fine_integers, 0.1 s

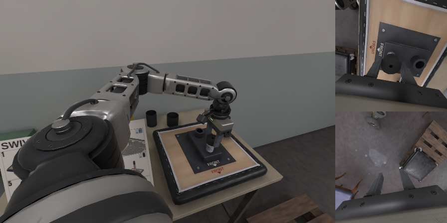R 319 -446 947, 0 0 -100, 86 51 0, 44. L 447 310 890, 0 0 -100, 25 97 0, 49. Base. Head 58 33. Camera 87 76 1277, 44 71 -54, 85 -53 0
31908,-44554,94658,15607,27247,11,4430,44699,31037,89017,-4012,-31121,-29,4869,0,0,0,10172,5737

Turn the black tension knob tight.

31917,-44542,94651,15612,27268,4,4430,44753,31120,89117,-3886,-31136,-28,5969,-1,-1,0,10151,5743
